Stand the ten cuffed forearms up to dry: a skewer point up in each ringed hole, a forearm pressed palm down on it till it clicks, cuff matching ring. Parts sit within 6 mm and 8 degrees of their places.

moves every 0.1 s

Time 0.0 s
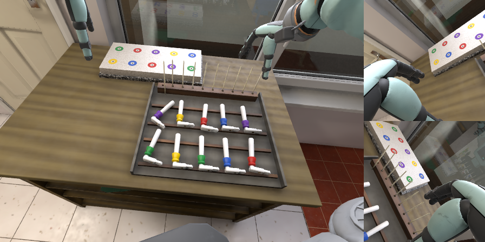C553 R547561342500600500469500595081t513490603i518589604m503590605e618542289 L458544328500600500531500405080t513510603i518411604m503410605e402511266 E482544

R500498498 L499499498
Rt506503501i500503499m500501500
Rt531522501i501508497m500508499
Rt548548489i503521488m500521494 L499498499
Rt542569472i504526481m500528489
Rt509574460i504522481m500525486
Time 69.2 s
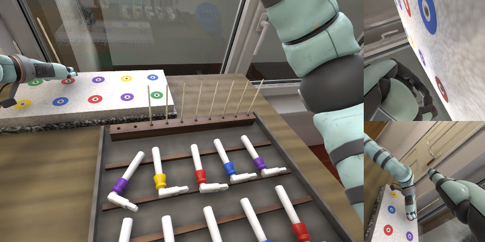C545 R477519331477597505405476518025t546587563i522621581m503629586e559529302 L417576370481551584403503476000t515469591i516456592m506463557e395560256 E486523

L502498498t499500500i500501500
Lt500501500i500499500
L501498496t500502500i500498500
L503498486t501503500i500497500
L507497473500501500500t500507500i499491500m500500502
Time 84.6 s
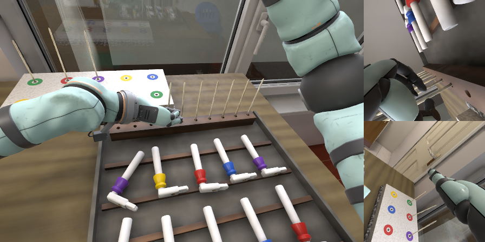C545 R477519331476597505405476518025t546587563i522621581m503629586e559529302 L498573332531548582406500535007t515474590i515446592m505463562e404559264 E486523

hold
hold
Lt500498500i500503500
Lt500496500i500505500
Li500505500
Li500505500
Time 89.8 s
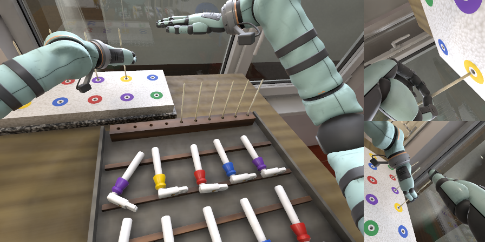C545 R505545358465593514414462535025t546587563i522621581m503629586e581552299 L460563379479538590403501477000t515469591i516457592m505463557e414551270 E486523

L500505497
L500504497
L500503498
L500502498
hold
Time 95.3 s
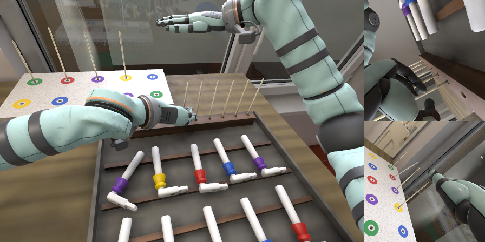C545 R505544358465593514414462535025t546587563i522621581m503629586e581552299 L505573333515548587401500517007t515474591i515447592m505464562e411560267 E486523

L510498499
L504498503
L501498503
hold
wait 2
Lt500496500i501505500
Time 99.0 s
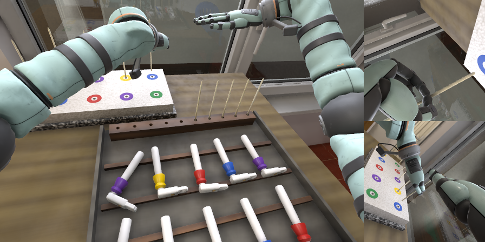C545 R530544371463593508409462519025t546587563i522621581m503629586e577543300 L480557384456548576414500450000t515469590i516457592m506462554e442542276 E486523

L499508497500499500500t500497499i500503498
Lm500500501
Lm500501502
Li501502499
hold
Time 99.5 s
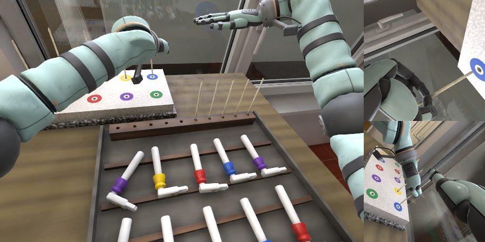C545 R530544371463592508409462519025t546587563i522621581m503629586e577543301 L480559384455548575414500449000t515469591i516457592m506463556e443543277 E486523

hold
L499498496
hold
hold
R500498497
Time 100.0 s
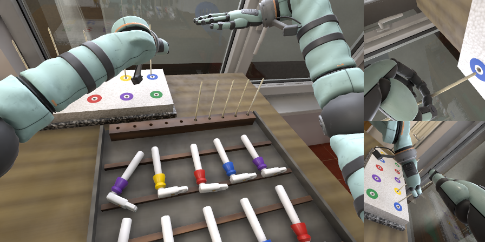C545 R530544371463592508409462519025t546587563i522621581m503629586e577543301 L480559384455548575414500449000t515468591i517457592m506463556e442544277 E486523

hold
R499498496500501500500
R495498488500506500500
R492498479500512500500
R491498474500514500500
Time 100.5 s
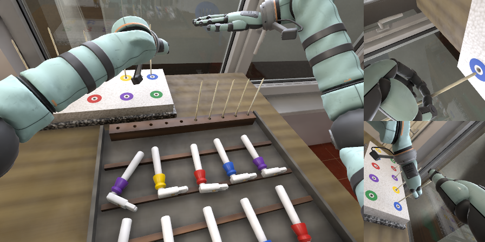C545 R528544367464593511412462528025t546587563i522621581m503629586e585549298 L480559384455548575414500449000t515468591i517457592m506463556e442544276 E486523

R490498474500514501500
R490498477500512501500
R491499481500510500500e516502491
R494499488
R498498495500501501500
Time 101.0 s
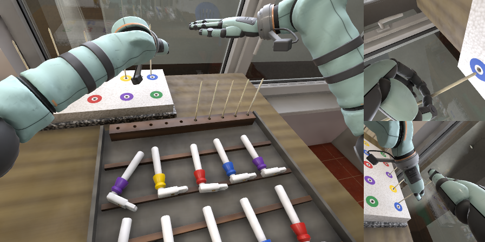C545 R524545357467592519419462545025t546587563i522621581m503629586e596552293 L480559384455548575414500449000t515468591i517457592m506463556e442544277 E486523

hold
hold
hold
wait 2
R500497499
hold
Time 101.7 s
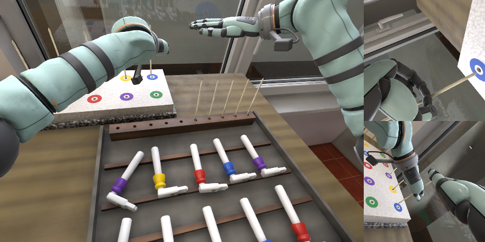C545 R524544357466592519419461545025t546587563i522621581m503629586e596552292 L480559384455548575414500449000t515468591i517457592m506463556e442544277 E486523

R499498499
hold
hold
L500499497504500500500
L501500497508500500500
L501502497509500500500
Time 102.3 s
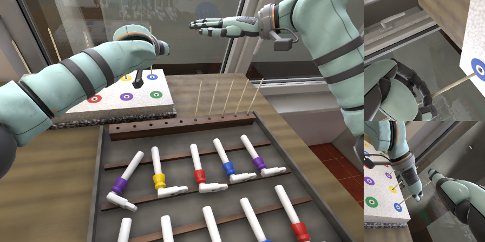C545 R524544357466592519419461545025t546587563i522621581m503629586e596552292 L481560384455544578414503449000t515468591i517457592m506463556e440546277 E486523

L500503497508500499500
L500504497
L500504498501500500500
L500505498
L499505498
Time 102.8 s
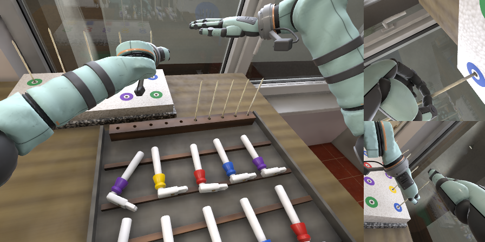C545 R524544357466592519419461545025t546587563i522621581m503629586e596552292 L481563384455538581414507449000t515468591i517457592m506463556e439550276 E486523

L499504498
L499502498
L499501497
hold
hold
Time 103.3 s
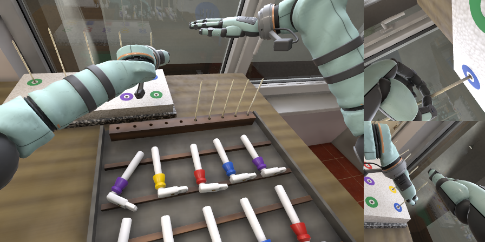C545 R524544357466592519419461545025t546587563i522621581m503629586e596552292 L481564384455538581414507449000t514468591i517457592m506463556e439551276 E486523

hold
R493498491500506499500 L499498498
R486498482500512499500
R484498479500514500500
R484498479500514500500
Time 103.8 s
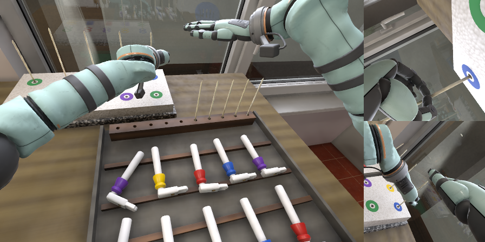C545 R519545351471593524428462558025t546587563i522621581m503629586e599551291 L481564384455538581414507449000t515468591i517456592m506463556e439551276 E486523

R485498481500512500500
R488498485500510501500
R493498491500506501500
hold
hold
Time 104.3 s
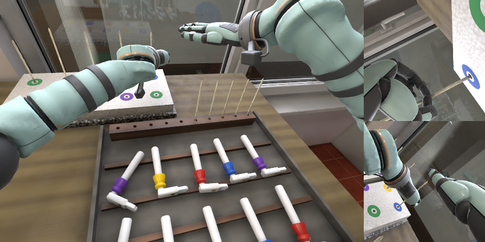C545 R515545346473592528436462567025t546587563i522621581m503629586e600548290 L481564384455538581414507449000t515468591i517456592m506463556e439551276 E486523

hold
R499498498
Lt501499499i500501499
L500498497t499500500i500501500
L500498496t500501500i500499500
Lt500502500i500498500
L502499491t500503500i500497500e499500500
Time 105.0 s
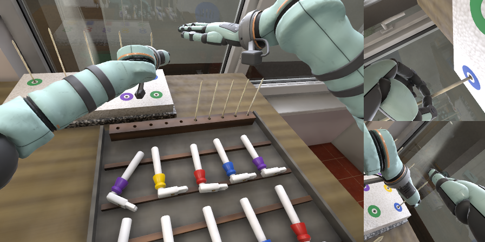C545 R515545346473592528436462567025t546587563i522621581m503629586e600548290 L481564383455538581414507449000t514469591i517456592m506463556e438551276 E486523

L509499480t500507500i499491500m500500502e492504499
L512498467497500499500t499511501i498487500m500500504e485506498
L509498458490502496500t499511499i498486499m500500504e478503497
L505496453485503494500t499507499i498491499m500500504e475498495
L502498450483503494500t500503500e476497494
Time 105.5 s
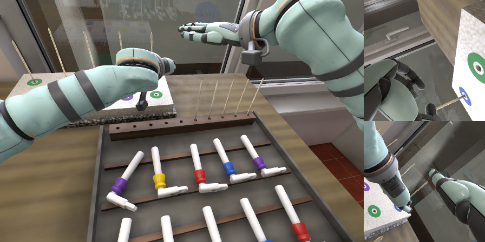C545 R515545346473592528436462567025t546587563i522621581m503629586e600548290 L486565365459550576413505451017t514481590i514440592m506464561e428552274 E486523

L501499450483504494500
L503500451482504494500
L507502454481504494500
L512503456482504493500
L517503459482503493500
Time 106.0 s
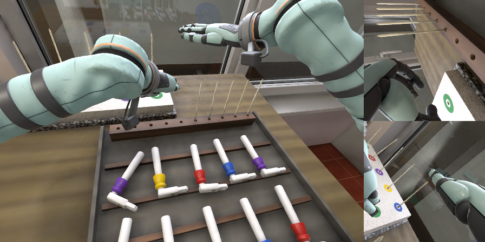C545 R515545346473592528436462567025t546587563i522621581m503629586e600548291 L490567339472576559410500457018t514482591i514439591m506464562e418550272 E486523

L522503462481503494500
L527503465481504494500
L530502469482504493500
L532501473482504493500
L534500476482504493500
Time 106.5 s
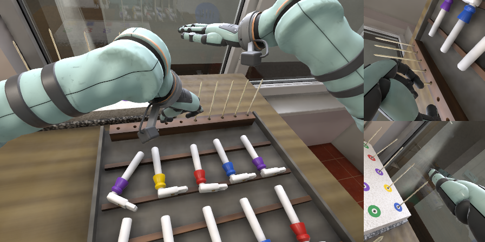C545 R515545346473592528436462567025t546587563i522621581m503629586e600548291 L506570321485594531407497463018t514482591i514439591m506464562e425548274 E486523

L534499477483504493500
L534498478483504493500
L533497478483504494500
L533498478483504494500
L531500478483504493500
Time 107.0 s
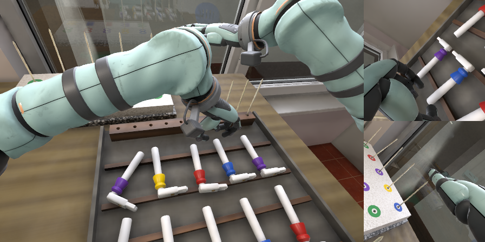C545 R515545346473592528436462567025t546587563i522621581m503629586e600548291 L525570308498600499404497471018t514482591i514439591m506464562e439547277 E486523

L528503478483503493500
L520509483486502494500
L510516490491502496500
L503515495496501498500
hold
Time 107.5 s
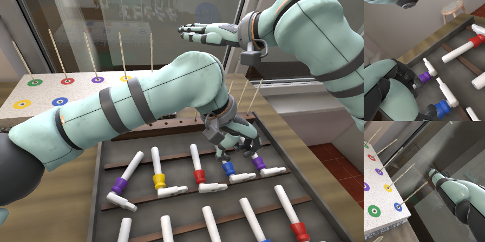C545 R515545346473592528436462567025t546587563i522621581m503629586e600548291 L535576300506597477403500476018t514482591i514439591m506464562e446554276 E486523

L499500499
L499498499500500500500
hold
hold
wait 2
L499498500
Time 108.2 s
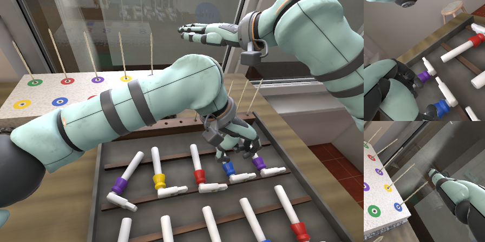C545 R515545346473592528436462567025t546587563i522621581m503629586e600548291 L535577300506597476403500476018t514482591i514439591m506464562e446554276 E486523

hold
L500499500
hold
hold
L498509498
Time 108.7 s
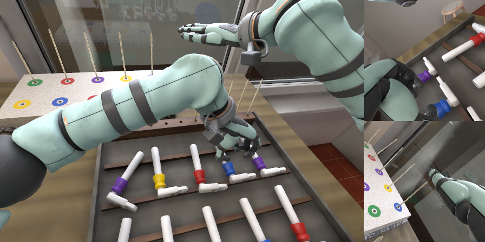C545 R515545346473592528436462567025t546587563i522621581m503629586e600548291 L535577301506597476403500476018t514482591i514439591m506464562e446554276 E486523

L498519497500501500500
L498520498
L499516499
L499512498
L499507498
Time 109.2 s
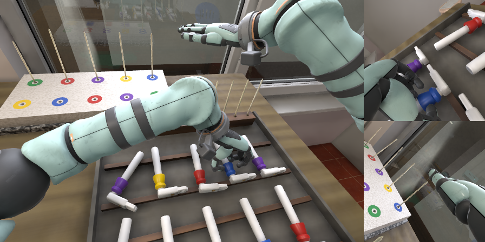C545 R515545346473592528436462567025t546587563i522621581m503629586e600548291 L535587300506597476403500477018t514482591i514439591m506464562e446561275 E486523

hold
L499501499
Lm499500501
hold
Lt500497499i500503500
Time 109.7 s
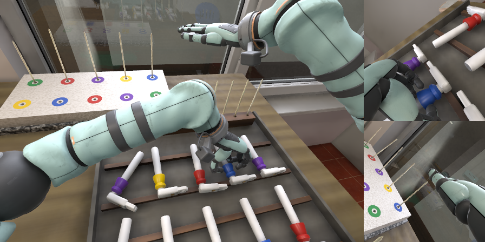C545 R515545346473592528436462567025t546587563i522621581m503629586e600548291 L535588300506597476403500477018t514482591i514439591m505464562e446561275 E486523

Lt501495499i501505500
hold
Lt500501500i501505500
Li500505500
Li500505500
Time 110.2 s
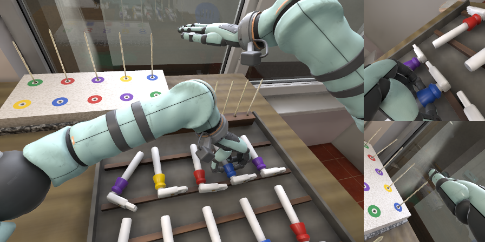C545 R515545346473592528436462567025t546587563i522621581m503629586e600548291 L535588300506597476403500477014t514481590i515446592m505464562e445561275 E486523

Li499500500
Lt500496499i500502498m501500499
Lt500493498i501505497m501500497
Lt500493498i501506497
Lt500493498i501507497m500500497
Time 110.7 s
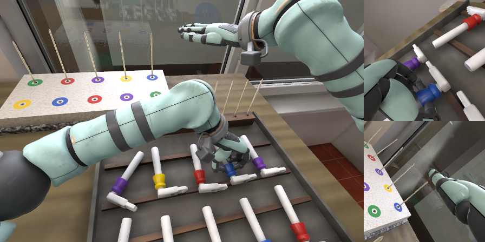C545 R515545346473592528436462567025t546587563i522621581m503629586e600548291 L535588300506597476403500477010t514478590i515447591m506464560e446561275 E486523

Lm500500497
hold
Li501508497m500500497
hold
L499496499
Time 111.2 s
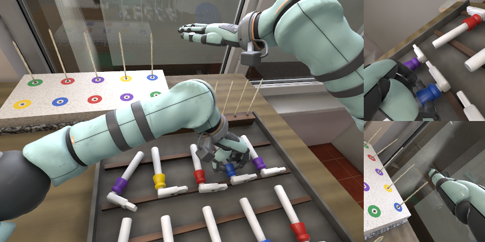C545 R515545346473592528436462567025t546587563i522621581m503629586e600548291 L535588300506597476403500477009t514477590i515447591m506464556e446561275 E486523

L499485499m500500498
L497474500
L484475506504500500500
L469482514509500502500m500499499
L460491520511500503500
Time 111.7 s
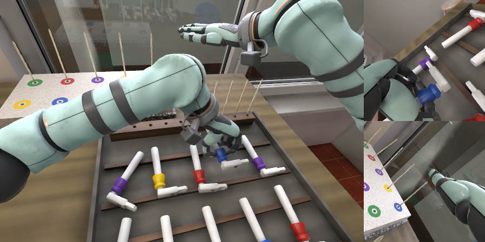C545 R515545346473592528436462567025t546587563i522621581m503629586e600548291 L525578305504599485403500476009t514477590i515447591m506463554e440555276 E486523

L457497524512500503500t501494497i502509496m500499499
L457497526513500503500
L458494527514500503500t500494497
L460490529514500504500
L462486530515500504500
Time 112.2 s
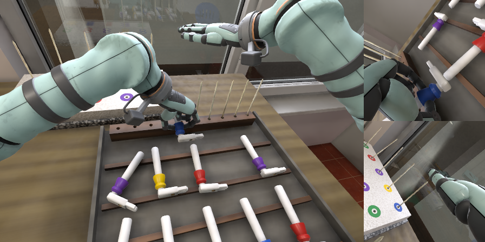C545 R515545346473592528436462567025t546587563i522621581m503629586e600548291 L503575322498599511403501477009t515477590i515447591m506462553e425555274 E486523

L465482531516500504500
L468479532517500504500
L472476532518500505500
R498497500 L475473532518500505500
R492491507501501498500 L478471531518499504500
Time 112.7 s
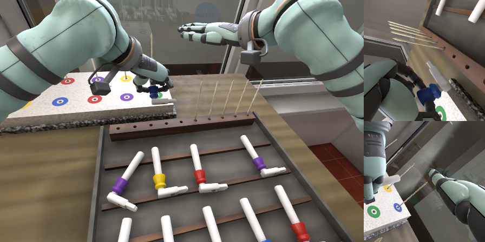C545 R514544347474592528436462567025t546587563i522621581m503629586e600548291 L486563342490590542403500477009t514477590i515447591m506462553e420550273 E486523

R486482514502502498500 L481471530518499504500
R480472517503503498500 L484472529518500504500
R476465518504504497500 L487472528518500504500
R470465521504504497500 L489471527519500504500
R465469523504503497500 L491471527519500505500
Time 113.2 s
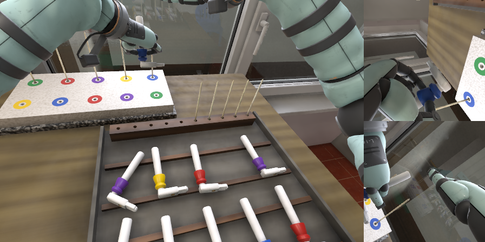C545 R502529359480592533438462569025t546587563i522621581m503629586e582539299 L478547360484570569403500477009t514477590i515447591m506462553e422546273 E486523

R463474527504503497500 L493473527518499504500
R463479530504504498500 L495474526518499504500
R463483533504504498500 L497475526519500504500
R464486534504503498500 L499475526519500504500
R469492532504502498500 L500479527518500504500
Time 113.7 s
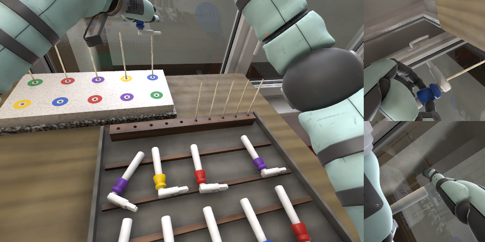C545 R482520377487591538440462570025t546587563i522621581m503629586e551527301 L475533376479542588403500476009t514477590i515447591m506462553e428542275 E486523

R475498528504502499500 L501485526518500504500
R484507519504502499500 L502499518514500503500
R492514509503502499500 L502510508508500502500
R498510503 L503510501504500501500
hold
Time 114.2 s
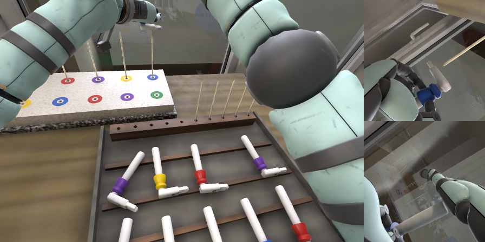C545 R476524386489590542441460571025t546587563i522621581m503629586e534522295 L476534384477525594403500477009t514477590i515447591m506462553e433544276 E486523

hold
L500498497
hold
hold
hold
hold
